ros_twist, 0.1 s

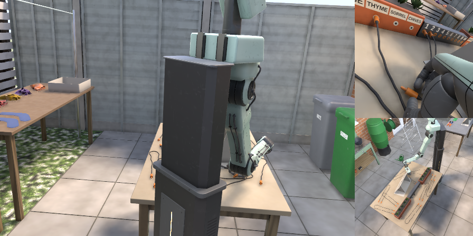R 520 276 2, -13 -2 -99, -12 99 0, 11, tips 22 35 128, 23 78 130, 8 52 89, -13 48 79. Base. Camera -731 -655 803, 62 73 -30, 77 -63 5

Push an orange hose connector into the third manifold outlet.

twist: {linear: {x: 0.004, y: 0.001, z: -0.014}, angular: {x: 0.00, y: 0.00, z: 0.00}}
gripper: {position: 0.012}
thumb: {thumb_x: 0.000, thumb_y: 0.000, thumb_z: 0.000}
index: {index_x: 0.000, index_y: 0.000, index_z: 0.000}
middle: {middle_x: 0.000, middle_y: 0.000, middle_z: 0.000}
ring: {ring_x: 0.000, ring_y: 0.000, ring_z: 0.000}
cmd_vel: {linear: {x: 0.000, y: 0.000}, angular: {z: 0.00}}
